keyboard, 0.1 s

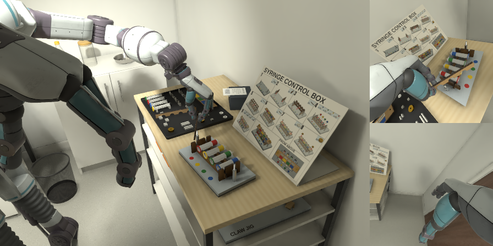R -145 194 240, 0 100 0, 99 0 -14, 119, tips 21 -14 152, 30 130 154, 6 130 155. L 10 590 952, -14 99 -8, -99 -13 12, 2, tips 22 -45 153, 34 -67 154, 9 -67 154. Base. Camera 729, -4 54 84, 100 7 0

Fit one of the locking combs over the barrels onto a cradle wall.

L> d2 r1 s13 q4 j1 x2
